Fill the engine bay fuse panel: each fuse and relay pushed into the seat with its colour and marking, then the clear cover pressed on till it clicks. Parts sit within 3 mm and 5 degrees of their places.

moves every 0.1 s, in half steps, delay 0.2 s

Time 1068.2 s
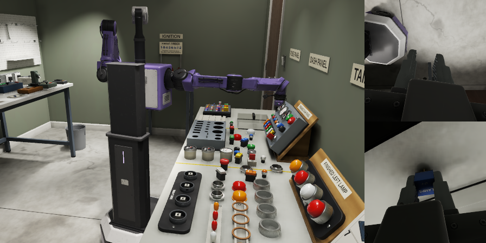C517 R647625667500600501459501409027e570563633 L383601787500600500538500593028e389493723

R434408512498500501500
R403422517
R381438522497494499500
R369448531499484498500
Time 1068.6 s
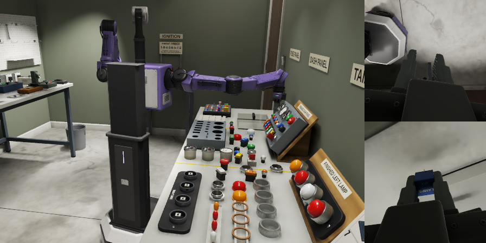C517 R641611669500600501459501409027e568568626 L383601787500600500538500593028e389493723

R372456545500462500500
R382466563498438501500e485520481
R404478576499416503500
R428490581499402503500
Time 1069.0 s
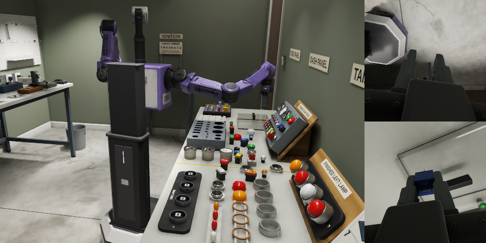C517 R622603674501600501469501405027e563575619 L383601787500600500538500593028e389493723

R445496584499396503500
R454500583498394501500
R458498583500392500500
R460500582500392500500
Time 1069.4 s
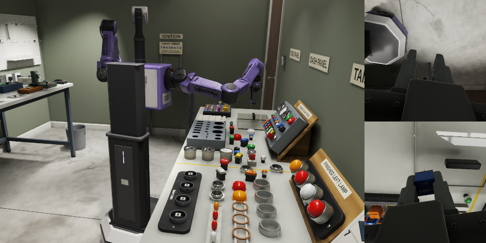C517 R611601686500600500520500402027e565574622 L383601787500600500538500593028e389493723

R462500581500392500500
R463500583500392500500
R463500583500392500500
R463498583501392502500
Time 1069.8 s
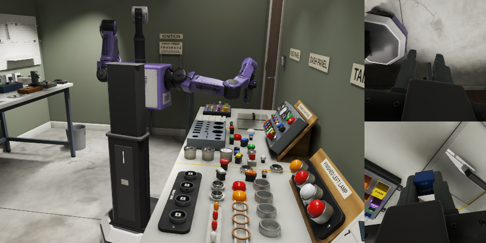C517 R605601698501600500565499424027e568570626 L383601787500600500538500593028e389493723

R462498581501392502500
R462500581501392502500
R462500581500392500500
R463500583500392500500
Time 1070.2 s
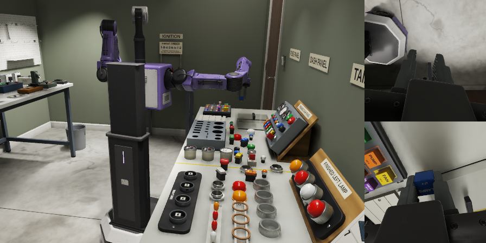C517 R599601712500600500598500479027e571558635 L383601787500600500538500593028e389493723

R463500583502392499500
R461500584503392501500
R461500584501392502500
R461500584500392500500
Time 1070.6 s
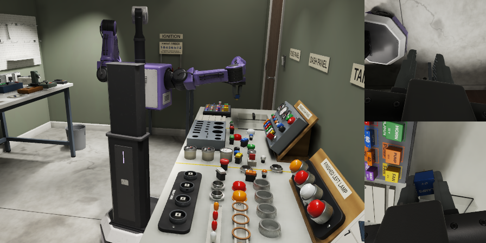C517 R594601723500600499596500529027e572551643 L383601787500600500538500593028e389493723

R461504584500392500500
R463512583502394499500
R466540572501406502500
R473570560501422502500
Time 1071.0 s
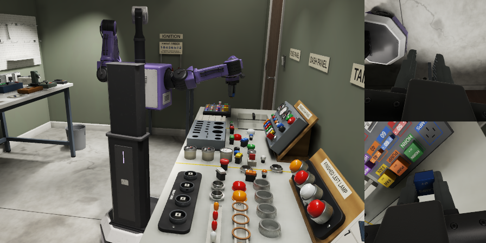C517 R587601738500600499558500581027e571543657 L383601787500600500538500593028e389493723

R482582539501448502500
R491578521
R497552508502488499500
R499528503
